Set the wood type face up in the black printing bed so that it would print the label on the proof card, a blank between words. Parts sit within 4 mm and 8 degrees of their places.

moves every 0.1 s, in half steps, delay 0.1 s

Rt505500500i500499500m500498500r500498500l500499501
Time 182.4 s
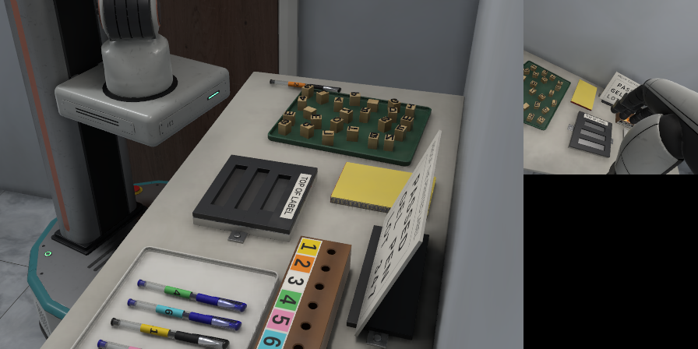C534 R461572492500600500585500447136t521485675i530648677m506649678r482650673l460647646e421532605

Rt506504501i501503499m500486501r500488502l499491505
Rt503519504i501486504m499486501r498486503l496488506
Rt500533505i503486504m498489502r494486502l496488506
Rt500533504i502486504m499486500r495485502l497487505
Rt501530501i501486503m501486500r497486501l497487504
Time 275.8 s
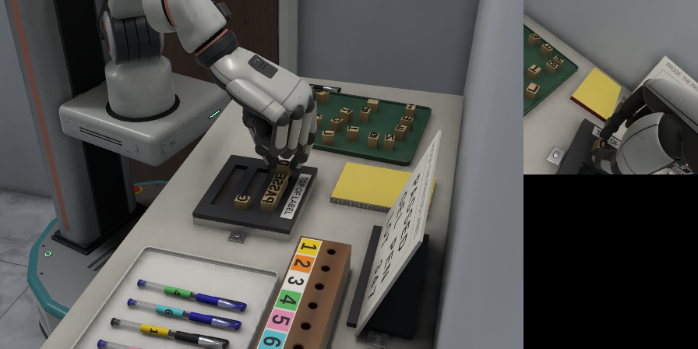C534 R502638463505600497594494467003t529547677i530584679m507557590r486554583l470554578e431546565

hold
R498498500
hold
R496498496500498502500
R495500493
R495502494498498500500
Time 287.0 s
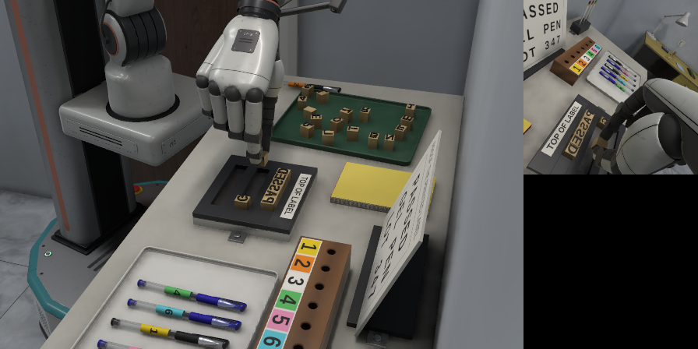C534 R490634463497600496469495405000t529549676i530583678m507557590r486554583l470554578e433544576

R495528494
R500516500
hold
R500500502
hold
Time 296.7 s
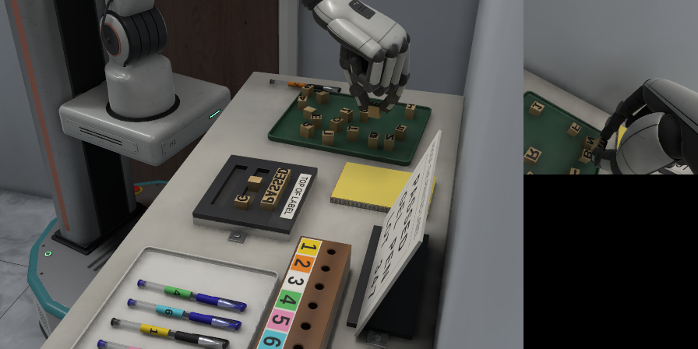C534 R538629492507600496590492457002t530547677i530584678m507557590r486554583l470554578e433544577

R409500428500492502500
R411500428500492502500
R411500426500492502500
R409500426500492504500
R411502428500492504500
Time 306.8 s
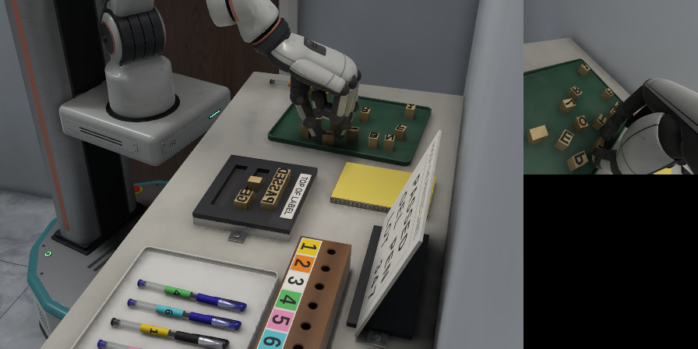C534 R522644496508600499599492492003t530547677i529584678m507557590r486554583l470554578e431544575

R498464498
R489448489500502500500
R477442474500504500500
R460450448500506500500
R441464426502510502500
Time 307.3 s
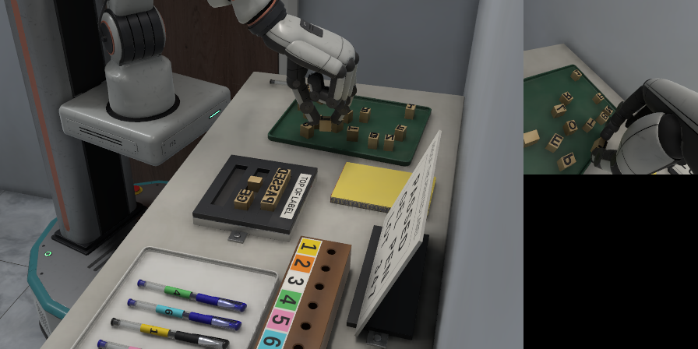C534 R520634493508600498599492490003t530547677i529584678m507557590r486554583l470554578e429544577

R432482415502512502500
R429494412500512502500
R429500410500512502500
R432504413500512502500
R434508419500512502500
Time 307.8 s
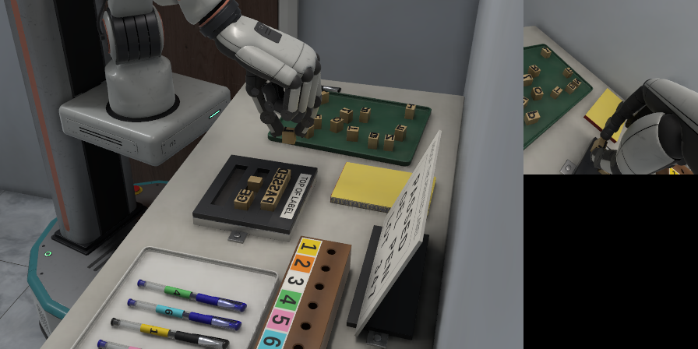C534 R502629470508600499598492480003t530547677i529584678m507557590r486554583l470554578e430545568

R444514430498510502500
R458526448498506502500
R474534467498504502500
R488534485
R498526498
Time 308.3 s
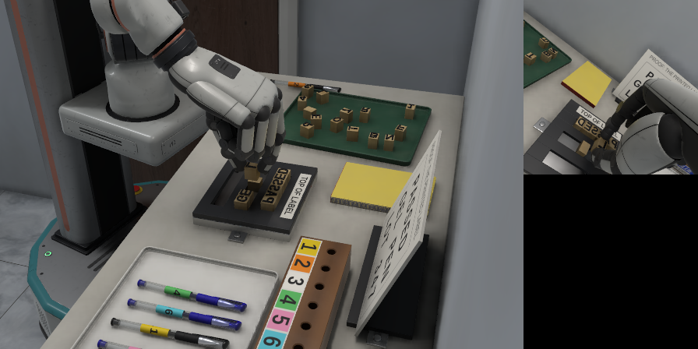C534 R489634453507600499596493472003t530547677i529584678m507557590r486554583l470554578e430549556

R500514502
R500504502
hold
hold
R498500500498498500500
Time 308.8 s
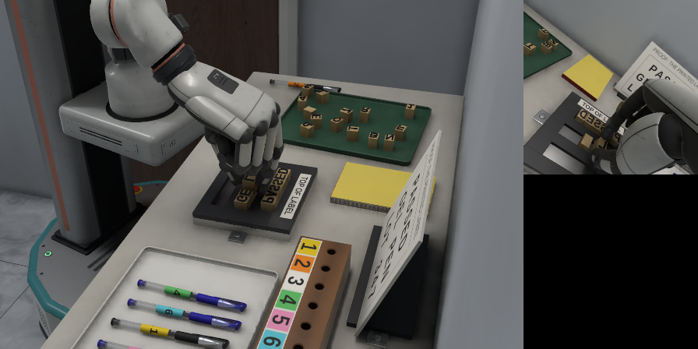C534 R488638453506600498596494472003t530547677i529584678m507557590r486554583l470554578e430549556

R498502498498494500500
R498504498
R500502498
R500500500
R500502500500500498500
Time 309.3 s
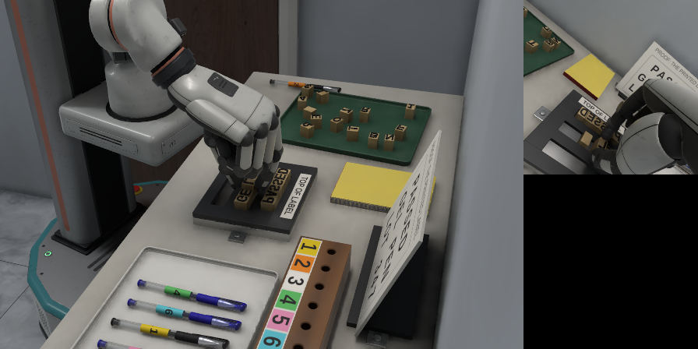C534 R488639452506600498597493475003t530547677i529584678m507557590r486554583l470554578e430550554

R498504502497500492500
R494504503495500489500
R494502501497500492500
R498502500500500496500
hold
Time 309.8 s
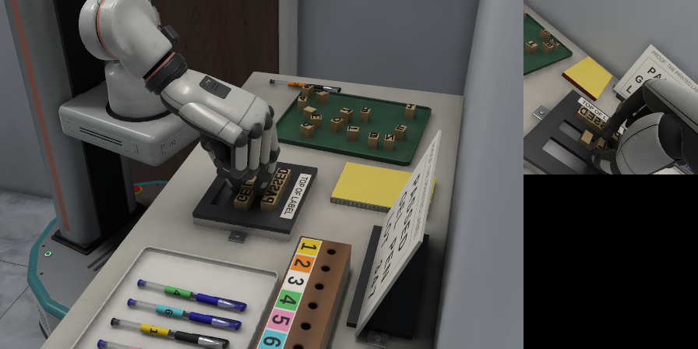C534 R488640452512599496596487475003t530546677i529584678m507557590r486554583l470554578e429549555

hold
Rt502493500i500502500
Rt503488499i500504500
Rt504487499i500505500
Rt500495500i500502500
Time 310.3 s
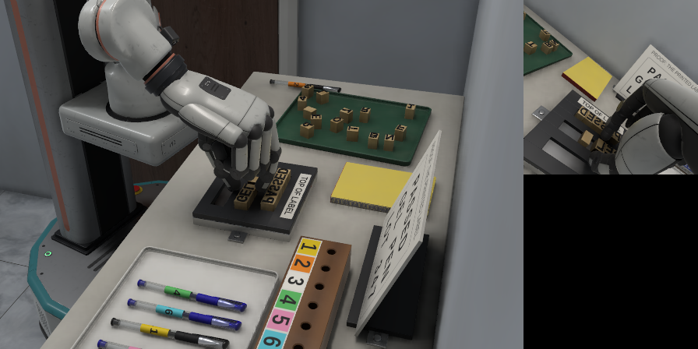C534 R488640452512599496596487475012t532538677i529586678m507557590r486554583l470554578e429549555

Rt498503500
Rt497507501i500499501
Ri501497500
Ri501496500
Ri500498500
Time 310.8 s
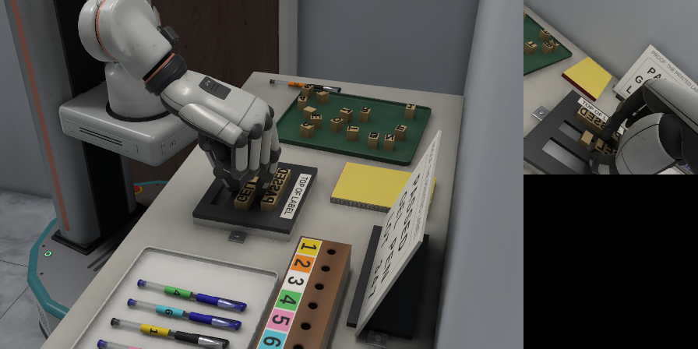C534 R488640452513599496596487475009t530540677i530585678m507557590r486554583l470554578e429549555

Rt499501500i500501500
Ri499503500
Ri499504500
Ri500501500
R498494502
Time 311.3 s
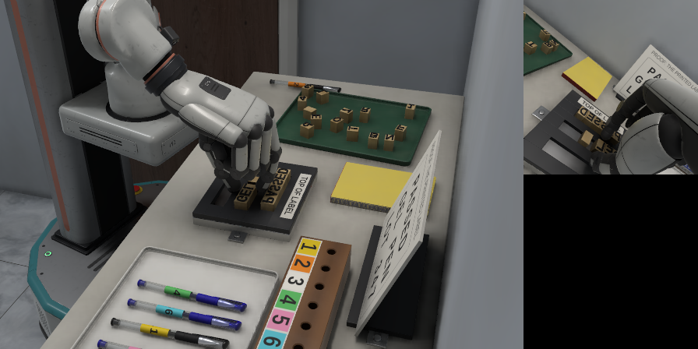C534 R488640452512599496596487475009t530541677i529586678m507557590r486554583l470554578e429549555

R500490502i501500500
R500478502
R500468504500506500500t499501500
R506466513500526502500
R513472527500544502500
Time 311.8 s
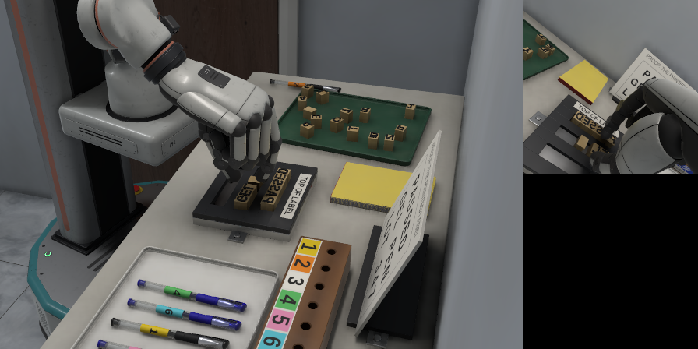C534 R488635452512599495595487471009t529542677i530586678m507557590r486554583l470554578e428549557

R518480536500550502500
R518488538500550502500
R517494538498544502500
R516494536498538502500
R516494534500534502500
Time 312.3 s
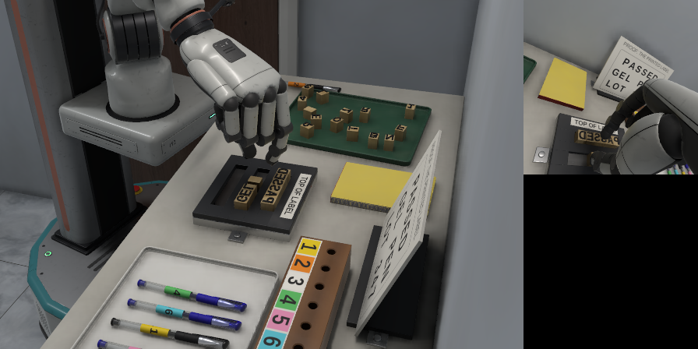C534 R492632461508599492573489433008t529542677i530586678m507557590r486554583l470554578e426544577

R516496534500532502500
R516498532500530500500
R518496532500528500500
R516498530500528502500
R514498531500528502500
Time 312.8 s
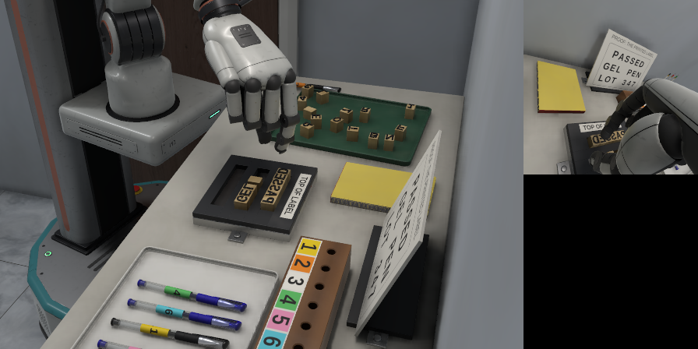C534 R497631470505599490551489415008t529542677i530586678m507557590r486554583l470554578e423543588

R513500529500530502500
R513498527502534500500
R513500525502540500500
R513500525502550502500
R515498524502562502500
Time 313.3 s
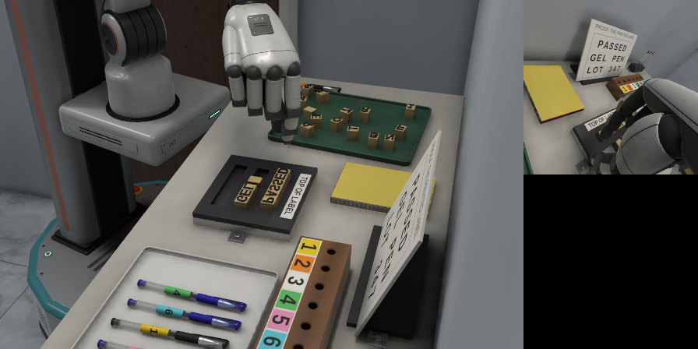C534 R500631478502600490520490403008t529542677i530586678m507557590r486554583l470554578e421543590

R515498524502574502500
R515500526504578502500
R515502528504580502500
R516502530506582499500
R516504530506584499500
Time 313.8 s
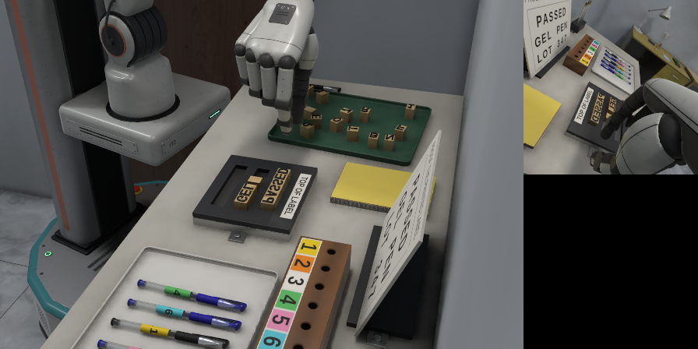C534 R504630485497600492452492413008t529542677i530586678m507557590r486554583l470554578e433544580

R516506530506586499500
R516506532508586497500
R514506535509586493500
R512506535509584489500
R514508537507584487500
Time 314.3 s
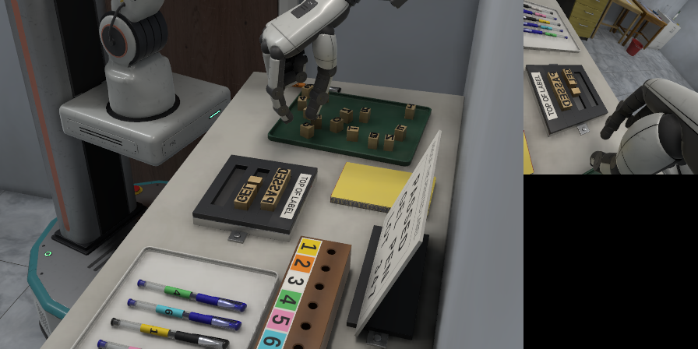C534 R509631494499600498403498475008t529542677i530586678m507557590r486554583l470554578e454551567

R515508539505584487500
R515510541505582489500
R515510539503574492500
R514512535503562494500
R511514529504550496500
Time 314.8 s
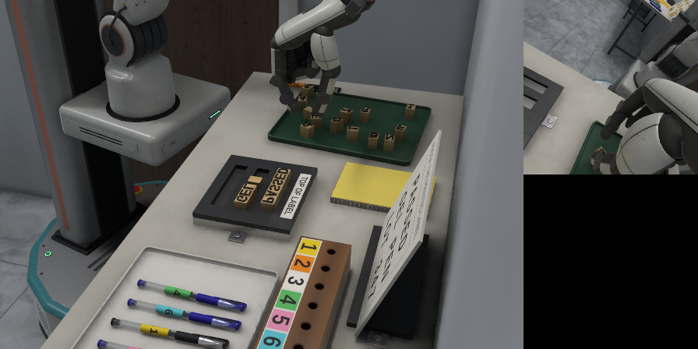C534 R513633504505600495412507547008t529542677i530586678m507557590r486554583l470554578e460556559

R508516519506538497500
R505514509506528499500
R500508504504514500500
hold
hold
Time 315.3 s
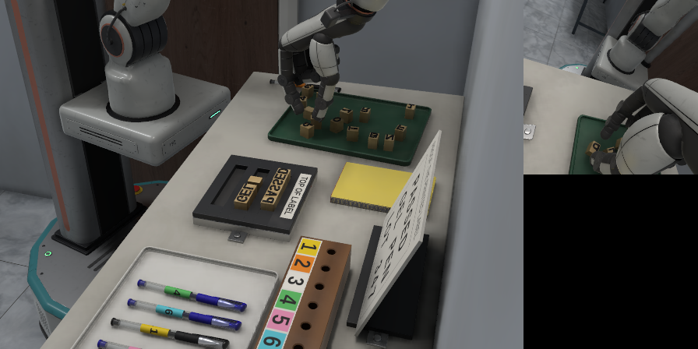C534 R515637507504600496427506568008t529542677i530586678m507557590r486554583l470554578e461558556

hold
Rt500502500i500502500
hold
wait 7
R502512500506500503500
R504524498511500509500
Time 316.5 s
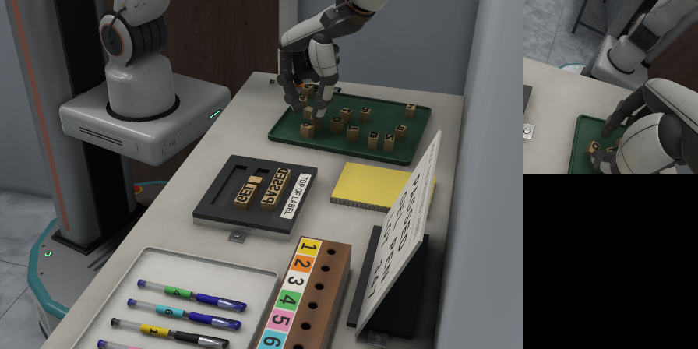C534 R515637507505600497427505568007t529544677i530588678m507557590r486554583l470554578e461558556

R502528498509500507500
R498522500
R496514500
R498510500
R500506500
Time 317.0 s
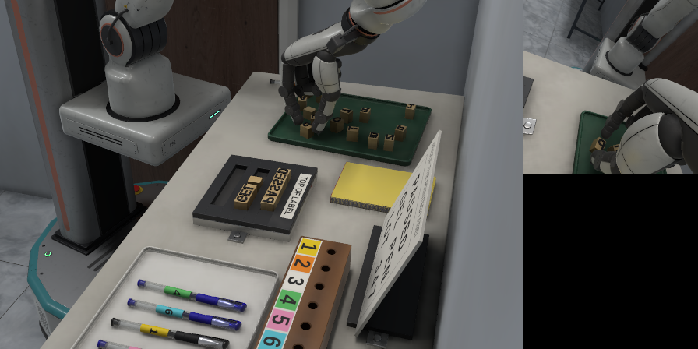C534 R515643507501600502427499568007t529544677i530588678m507557590r486554583l470554578e464561553

hold
hold
hold
Rt500503500i500496500
hold
hold
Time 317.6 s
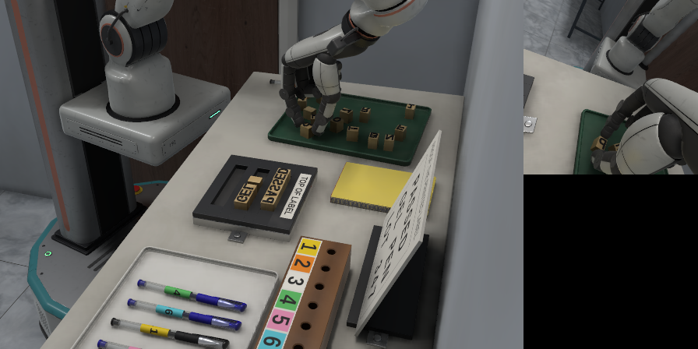C534 R515644507501600502427499568005t529546677i530586678m507557590r486554583l470554578e465562552

Rt499502499i499498500
Rt499503499i499497500
Rt499504498i499496499
Rt500505499i500495499
Rt500505499i500495498
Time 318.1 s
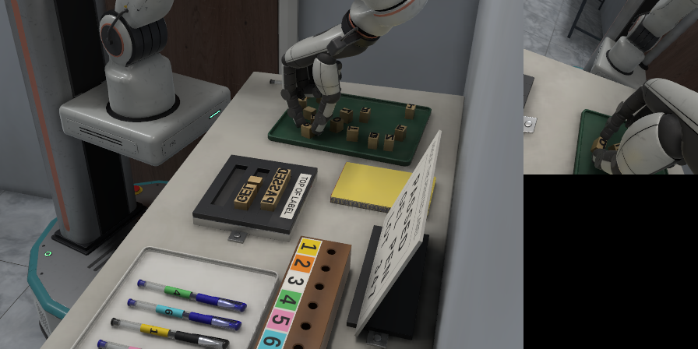C534 R515644507501600502427499568003t528547677i529585678m507557590r486554583l470554578e465562552

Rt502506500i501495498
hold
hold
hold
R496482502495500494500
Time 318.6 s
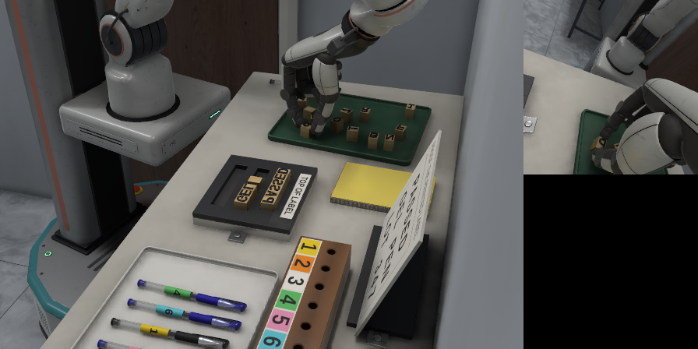C534 R515644507501600502427499568002t529547678i531585678m507557590r486554583l470554578e465562552

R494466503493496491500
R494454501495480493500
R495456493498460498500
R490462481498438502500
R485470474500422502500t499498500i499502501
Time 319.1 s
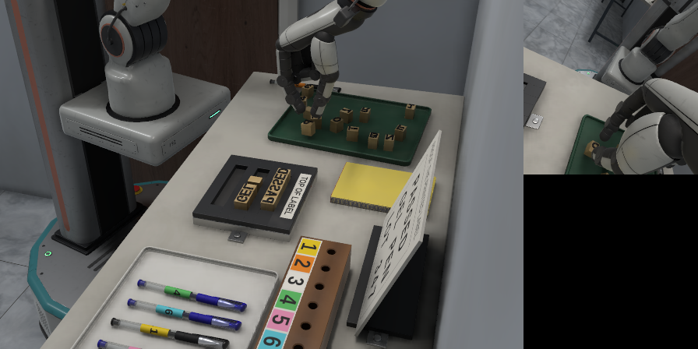C534 R515634506506600499414506551000t530551677i530581677m507557590r486554583l470554578e461558557

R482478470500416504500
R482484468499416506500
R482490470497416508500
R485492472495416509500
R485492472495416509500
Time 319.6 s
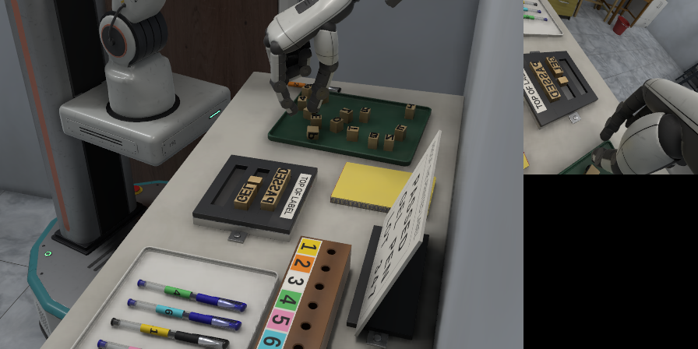C534 R510630497501600503403502475002t529548677i530584678m507557590r486554583l470554578e456552565

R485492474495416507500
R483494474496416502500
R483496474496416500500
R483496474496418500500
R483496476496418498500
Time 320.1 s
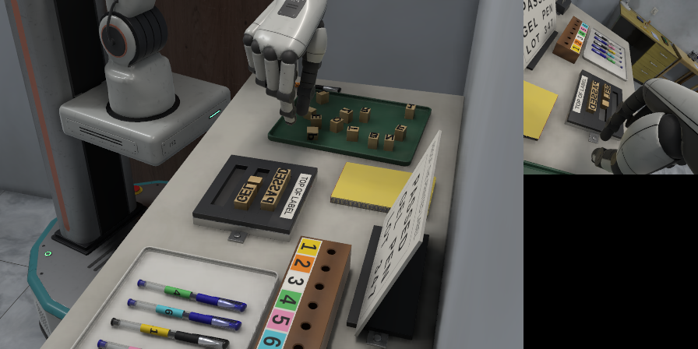C534 R506629489496600500451498413002t529548677i530584678m507557590r486554583l470554578e439545577

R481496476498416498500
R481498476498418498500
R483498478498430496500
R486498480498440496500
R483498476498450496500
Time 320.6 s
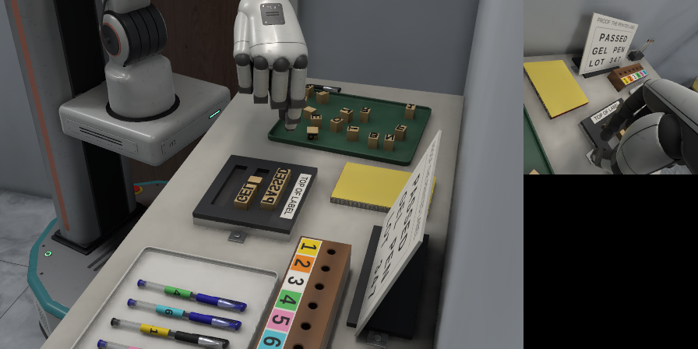C534 R502629483497600498521498402002t529548677i530584678m507557590r486554583l470554578e422543588

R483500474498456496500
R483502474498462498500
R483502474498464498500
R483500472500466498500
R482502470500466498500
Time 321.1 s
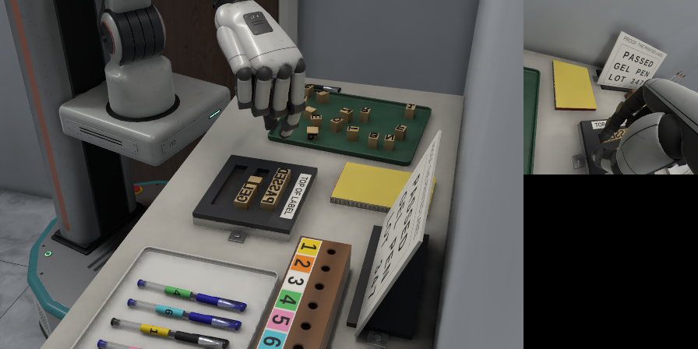C534 R498629476500600496557497418002t529548677i530584678m507557590r486554583l470554578e422543589

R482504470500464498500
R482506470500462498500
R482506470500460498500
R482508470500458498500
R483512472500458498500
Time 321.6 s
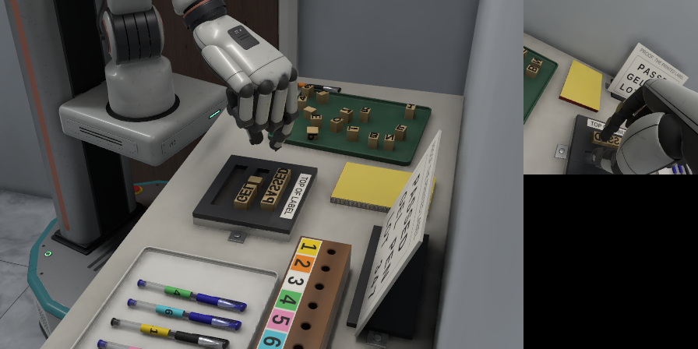C534 R494631468502600496582496444002t529548677i530584678m507557590r486554583l470554578e426543580

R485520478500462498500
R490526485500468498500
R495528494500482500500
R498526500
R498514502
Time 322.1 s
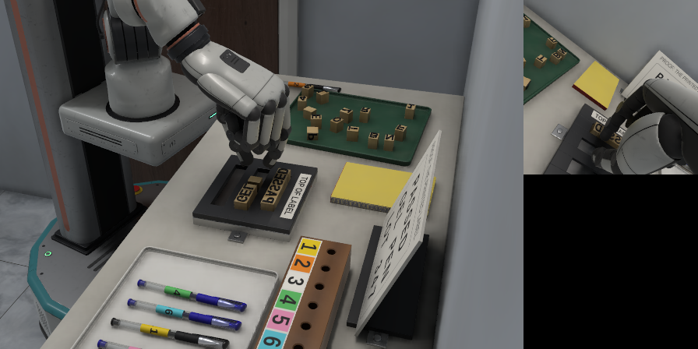C534 R491637463504600496595495468002t529548677i530584678m507557590r486554583l470554578e429545567

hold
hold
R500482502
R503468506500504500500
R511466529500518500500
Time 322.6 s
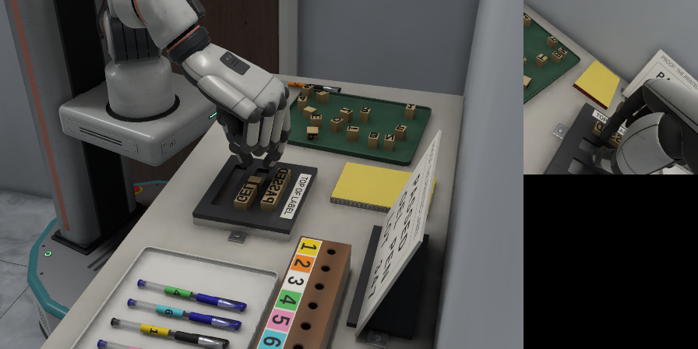C534 R491636463504600496594495467002t529548677i530584678m507557590r486554583l470554578e429545567

R520476554500534500500
R526486567498540500500
R526492571498540500500
R526496567500536500500
R525496562500532500500
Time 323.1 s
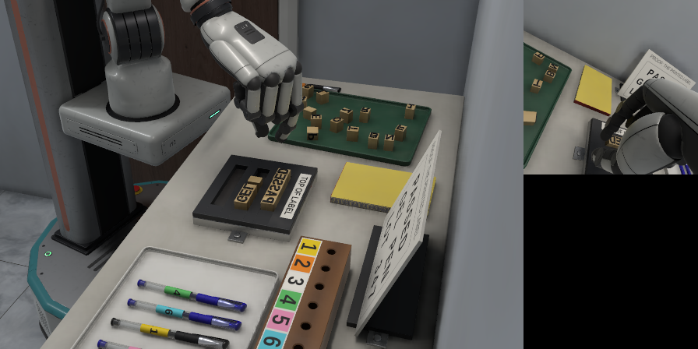C534 R497631478503600495579495439002t529548677i530584678m507557590r486554583l470554578e424543586

R523498558500528500500
R523498558500526498500
R523498556500524500500
R523498556502524500500
R522498552502526500500
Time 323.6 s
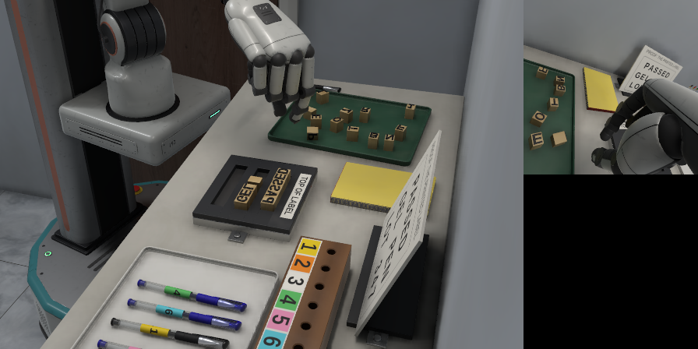C534 R504631494502600494561494421002t529548677i530584678m507557590r486554583l470554578e415544598

R520500552500530500500
R520500552500534500500
R520500550502540500500
R522500548502546500500
R522500550500558500500
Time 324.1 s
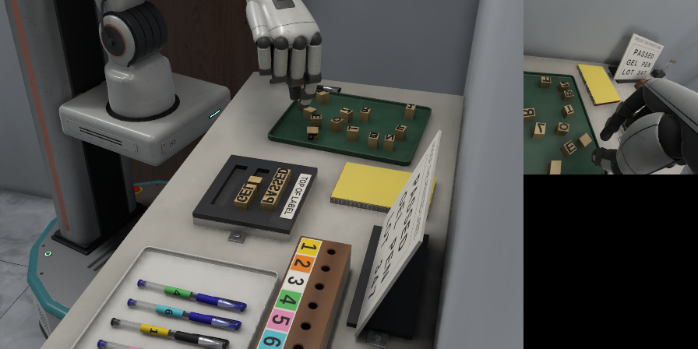C534 R509631509501600494533494406002t529548677i530584678m507557590r486554583l470554578e408545598

R522500554500568502500
R525500556500574502500
R527504557502578502500
R527508561502578502500
R527510563504574502500
